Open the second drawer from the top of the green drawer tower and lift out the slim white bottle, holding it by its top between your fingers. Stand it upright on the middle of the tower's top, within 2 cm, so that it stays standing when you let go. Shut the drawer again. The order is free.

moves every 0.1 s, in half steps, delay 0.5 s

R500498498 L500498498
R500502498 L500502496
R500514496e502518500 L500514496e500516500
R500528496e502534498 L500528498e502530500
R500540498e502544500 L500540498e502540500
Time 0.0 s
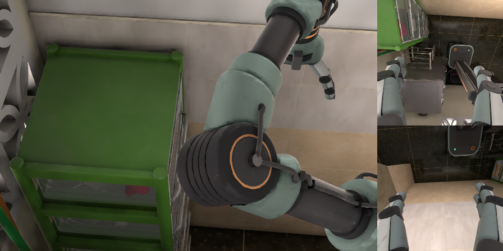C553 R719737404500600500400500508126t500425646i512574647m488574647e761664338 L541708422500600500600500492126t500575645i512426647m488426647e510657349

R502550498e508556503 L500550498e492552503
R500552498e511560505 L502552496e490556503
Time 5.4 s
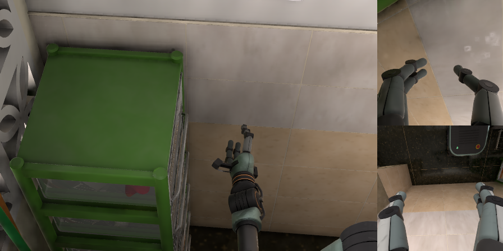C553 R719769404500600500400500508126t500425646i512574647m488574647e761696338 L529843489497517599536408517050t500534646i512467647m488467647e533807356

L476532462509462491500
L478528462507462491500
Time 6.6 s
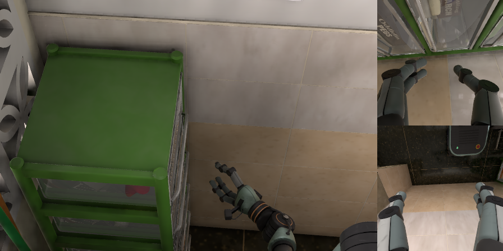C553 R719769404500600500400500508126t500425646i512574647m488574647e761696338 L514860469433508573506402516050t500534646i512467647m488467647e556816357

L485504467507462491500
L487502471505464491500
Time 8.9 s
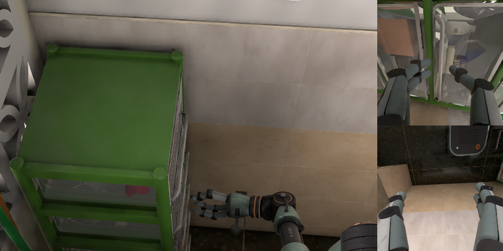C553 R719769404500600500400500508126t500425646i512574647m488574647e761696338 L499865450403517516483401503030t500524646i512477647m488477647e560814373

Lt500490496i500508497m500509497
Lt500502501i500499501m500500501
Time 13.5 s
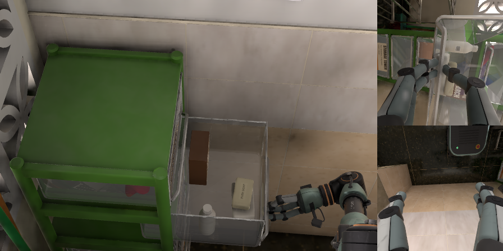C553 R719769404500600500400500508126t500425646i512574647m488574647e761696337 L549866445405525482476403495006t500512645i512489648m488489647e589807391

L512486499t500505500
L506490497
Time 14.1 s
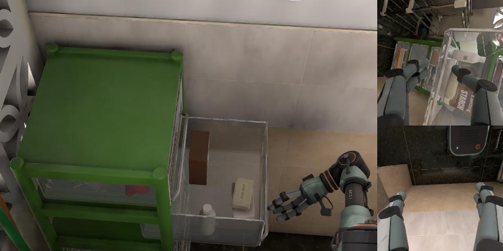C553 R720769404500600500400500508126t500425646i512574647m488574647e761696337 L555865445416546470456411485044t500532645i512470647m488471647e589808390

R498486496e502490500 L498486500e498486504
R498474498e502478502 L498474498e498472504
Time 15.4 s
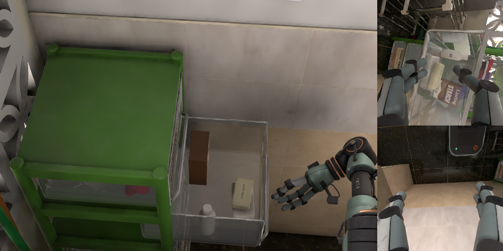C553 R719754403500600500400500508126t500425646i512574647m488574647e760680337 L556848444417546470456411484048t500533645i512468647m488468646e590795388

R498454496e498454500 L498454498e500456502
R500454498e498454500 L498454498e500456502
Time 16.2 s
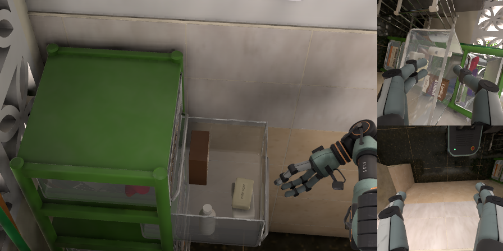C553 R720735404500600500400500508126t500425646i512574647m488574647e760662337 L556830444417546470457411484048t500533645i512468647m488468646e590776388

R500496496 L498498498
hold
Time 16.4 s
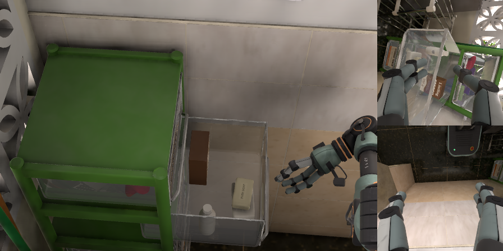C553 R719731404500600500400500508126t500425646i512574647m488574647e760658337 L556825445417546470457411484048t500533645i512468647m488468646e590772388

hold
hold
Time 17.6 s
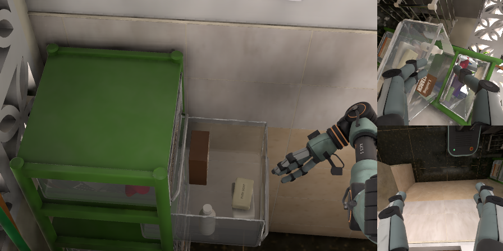C553 R720727404500600500400500508126t500425646i512574647m488574647e761654337 L552819448419548467463414465048t500533645i512468647m488468646e587764393

L460498502525472506500
L460500500525470506500
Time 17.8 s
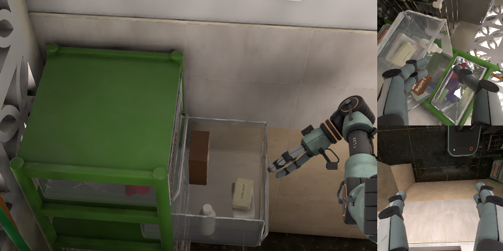C553 R720727404500600500400500508126t500425646i512574647m488574647e761654337 L549818450421550464469417453048t500533645i512468647m488468646e584763396

L461504494523468506500
L463506492523468506500
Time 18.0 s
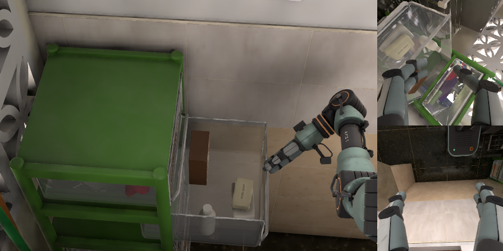C553 R720727404500600500400500508126t500425646i512574647m488574647e761654337 L545817451423551461477422442048t500533645i512468647m488468646e581761399

L465506490523468506500
L469506487522468504500
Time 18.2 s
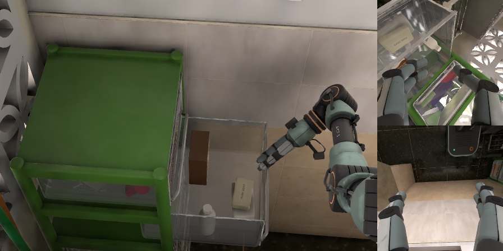C553 R719727404500600500400500508126t500425646i512574647m488574647e761654337 L541817452426553459485427433048t500533645i512468647m488468646e578760401

L470508485521468504500
L470508485521468504500
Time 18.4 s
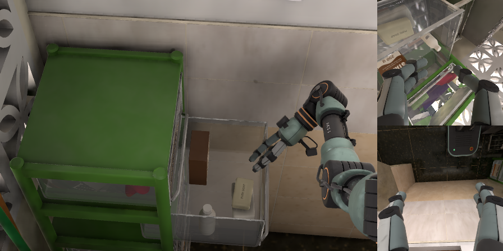C553 R719727404500600500400500508126t500425646i512574647m488574647e761654337 L537817452430555456495433426048t500533645i512468647m488468646e575759403

L470508485521466504500
L470510485521466504500
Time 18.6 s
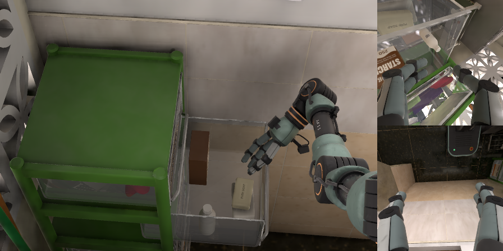C553 R719727404500600500400500508126t500425646i512574647m488574647e761654337 L533818452434558452505440420048t500533645i512468647m488468646e571758404

L472510485521466504500
L472510485521468504500
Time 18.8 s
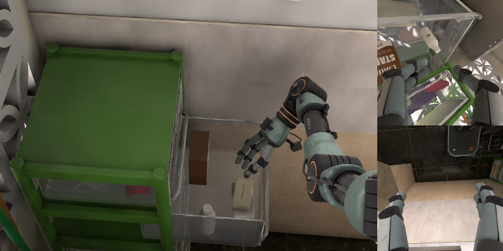C553 R719727404500600500400500508126t500425646i512574647m488574647e761654337 L530819450439561449516447417048t500533645i512468647m488468646e568757405

L472510485521466506500
L474510485521466506500
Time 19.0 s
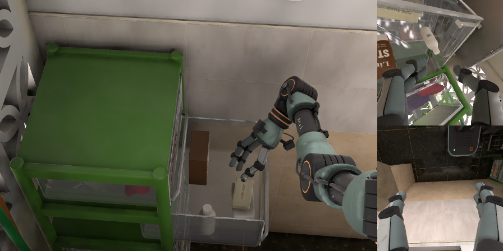C553 R719727404500600500400500508126t500425646i512574647m488574647e761654337 L527820449444564447527453416048t500533645i512468647m488468646e565757405

L476508486521466504500
L476510486521466504500
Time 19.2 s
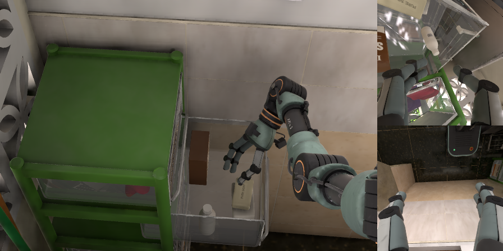C553 R719727404500600500400500508126t500425646i512574647m488574647e761654337 L524821448450567445538460417048t500533645i512468647m488468646e561756405

L476510486519466504500
L477510488519466504500
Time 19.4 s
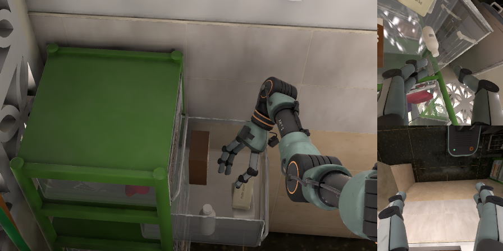C553 R719727404500600500400500508126t500425646i512574647m488574647e761654337 L521822446455570445549467419048t500533645i512468647m488468646e557756404

L481508490521468504500
L481508490521466506500
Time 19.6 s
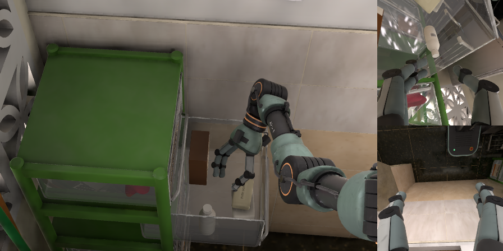C553 R719727404500600500400500508126t500425646i512574647m488574647e761654337 L519824445461573445559474424048t500533645i512468647m488468646e554756402

L483506490519466506500
L485506491517466504500
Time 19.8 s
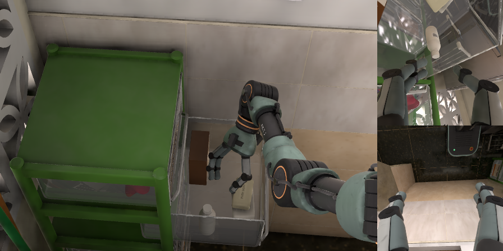C553 R719727404500600500400500508126t500425646i512574647m488574647e761654337 L517825444466577446569481430048t500533645i512468647m488468646e551756401

L487504495515472505500
L489504495510480503500
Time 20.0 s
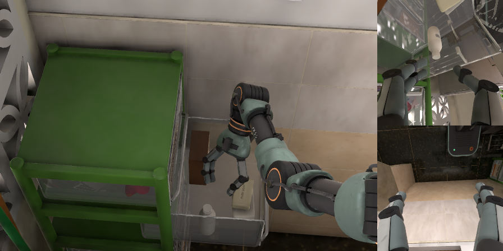C553 R719727404500600500400500508126t500425646i512574647m488574647e761654337 L514826443472580447577486438048t500533645i512468647m488468646e547756399

L496502496506490501500
hold
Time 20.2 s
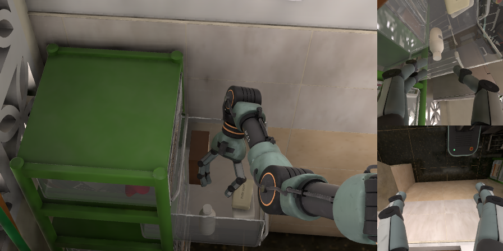C553 R719727404500600500400500508126t500425646i512574647m488574647e761654337 L512828442476584450584492447048t500533645i512468647m488468646e544756397

hold
hold
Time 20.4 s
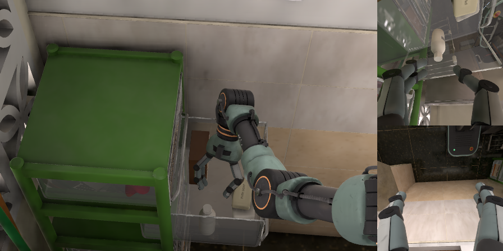C553 R719727404500600500400500508126t500425646i512574647m488574647e761654337 L511828441481586453591497458048t500533645i512468647m488468646e541756395

hold
hold
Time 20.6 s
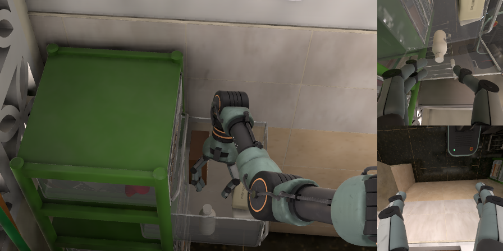C553 R719727404500600500400500508126t500425646i512574647m488574647e761654337 L510829441484588455594500465048t500533645i512468647m488468646e540756393

L500498496
hold
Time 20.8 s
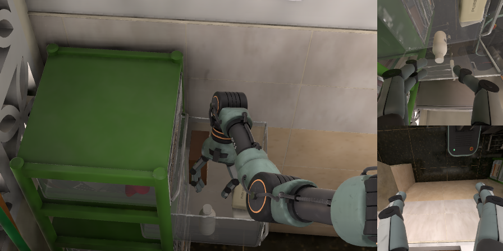C553 R719727404500600500400500508126t500425646i512574647m488574647e761654337 L510829441484588456594500466048t500533645i512468647m488468646e539756393

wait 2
L495510490t500495500i500506499m500505500
L492524485
L490536479i500505500m500505500
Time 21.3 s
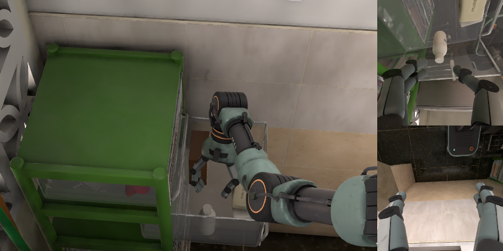C553 R719727404500600500400500508126t500425646i512574647m488574647e761654337 L510829441484588456594500466048t500533645i512468647m488468646e539756393

L490542477t500498500i500502500m500502500
L490542477t500491498i500506499m500506499
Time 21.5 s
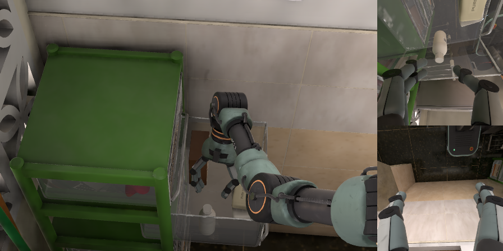C553 R719727404500600500400500508126t500425646i512574647m488574647e761654337 L510829441484588456594500466048t500533645i512468647m488468646e539756393

L492536481t500498500i500502500m500502500
L495524486t500493499i500505499m500506499
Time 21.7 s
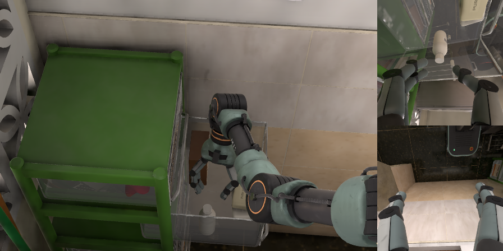C553 R719727404500600500400500508126t500425646i512574647m488574647e761654337 L509831440484588456594500466044t500531645i512471647m488470646e539756392

L497512490t500503501i500497501m500498501
L500504496
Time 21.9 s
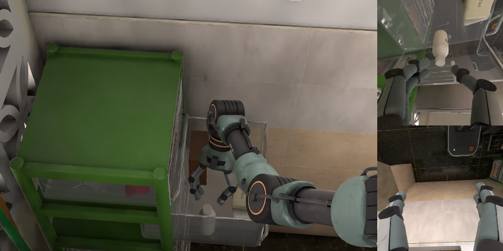C553 R719727404500600500400500508126t500425646i512574647m488574647e761654337 L508835438484588455594500466039t500529645i512473646m488473646e539757392

hold
hold
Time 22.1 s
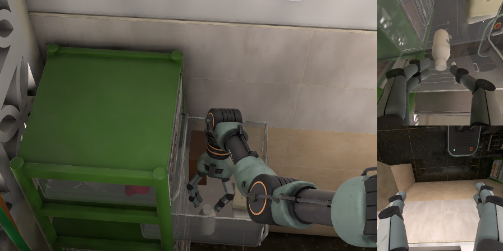C553 R719727404500600500400500508126t500425646i512574647m488574647e761654337 L507840436484588455594500466032t500525644i512476646m488475646e540757392

L500498498
Lt500496500i500505500m500505500
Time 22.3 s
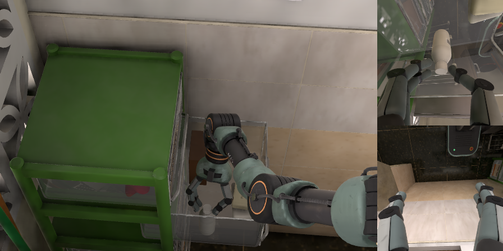C553 R719727404500600500400500508126t500425646i512574647m488574647e761654337 L506842435484588455594500466029t500523644i512477646m488477646e540757393

Li500506500m500506500
Lt500495500m500506500
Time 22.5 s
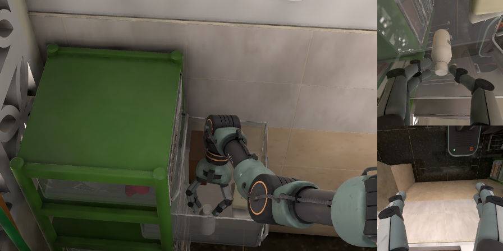C553 R719727404500600500400500508126t500425646i512574647m488574647e761654337 L506843434484588456594500466034t500526645i512475647m488475647e540757392

Lt500496501i500506500m500506500
Lt500496501i500506500m500506500
Lt500495500i500506500m500506500
Lt500494500i500506500m500506500
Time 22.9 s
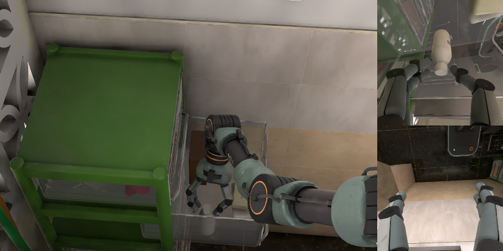C553 R719727404500600500400500508126t500425646i512574647m488574647e761654337 L506843434484588456594500466034t500526645i512475647m488475647e540757392

Lt500499499i500501499m500506499
Lm500503499
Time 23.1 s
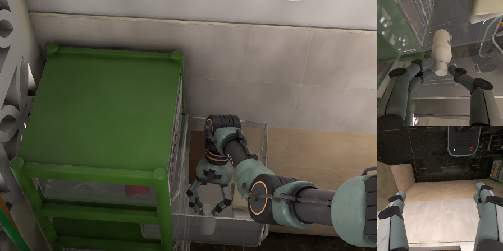C553 R719727404500600500400500508126t500425646i512574647m488574647e761654337 L506843434484588456594500466027t500523645i512479647m488479647e540757392

Lt500488496i500509497m500507497
Lt500478491i500516494m500512494
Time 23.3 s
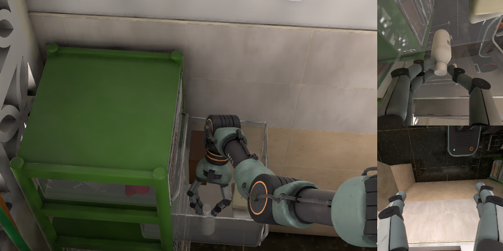C553 R719727404500600500400500508126t500425646i512574647m488574647e761654337 L506843434484588456594500466021t500521646i512482647m488483647e540757392

Lt500478491i500516494m500513494
Lt500481492
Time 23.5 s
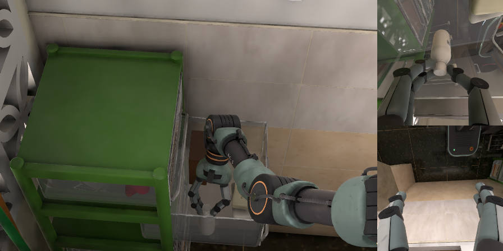C553 R719727404500600500400500508126t500425646i512574647m488574647e761654337 L506842434484588456594500466017t500519646i512484647m488486647e540757392

L500490498t500482492m500512495
L500480498
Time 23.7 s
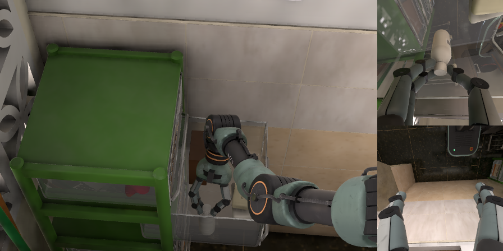C553 R719727404500600500400500508126t500425646i512574647m488574647e761654337 L506842434484588456594500466018t500520646i512484647m488487647e540757392

L503470506500510500500
L504464516500520500500
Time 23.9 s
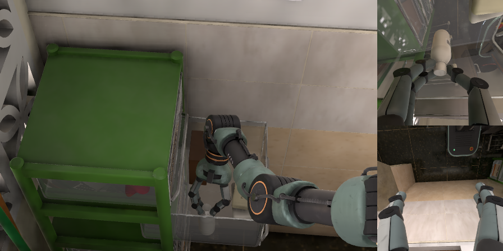C553 R719727404500600500400500508126t500425646i512574647m488574647e761654337 L506843434484588456594500466014t500517646i512484647m488488646e540757392

L507456527500528500500t500480491i500518493m500514494
L507448533500534500500t500478489i500519492m500516493
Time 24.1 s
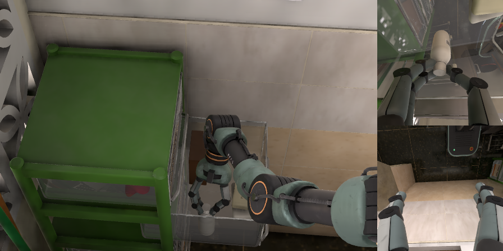C553 R719727404500600500400500508126t500425646i512574647m488574647e761654337 L506843434484588456594500466014t500517646i512484647m488488646e540757392

L508442537500538500500t500476488i500521491m500517492
L506440540500538500500
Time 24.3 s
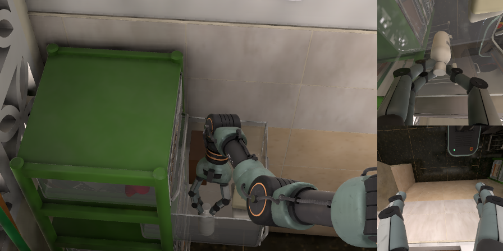C553 R719727404500600500400500508126t500425646i512574647m488574647e761654337 L506841434484588456594500466014t500517645i512484647m488488646e539757391

L506444540500534500500
L505450534500528500500
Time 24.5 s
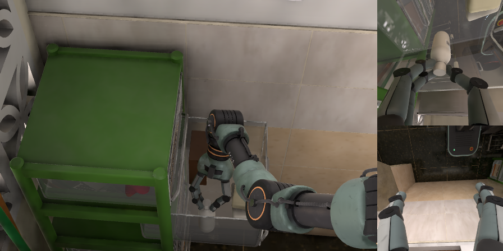C553 R719727404500600500400500508126t500425646i512574647m488574647e761654337 L507837436481588457591500459013t500517645i512484647m488488646e539758390

L502462524500522500500
L502472516500514500500
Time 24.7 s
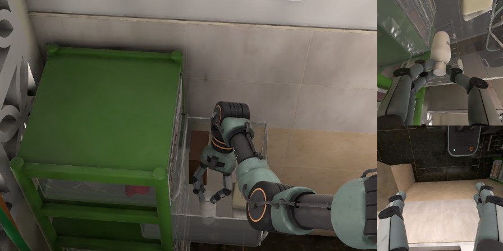C553 R719727404500600500400500508126t500425646i512574647m488574647e761654337 L507832440476588460586500449013t500517645i512484647m488488646e539759389

L501486508500506500500
hold
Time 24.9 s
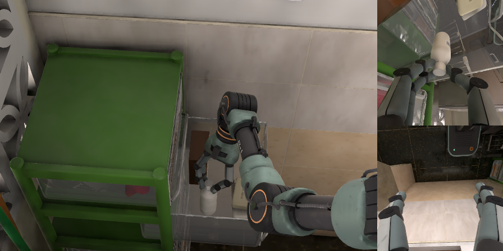C553 R719727404500600500400500508126t500425646i512574647m488574647e761654337 L508826444470588464578500437013t500516645i512484647m488489646e540759389

L500498498
hold
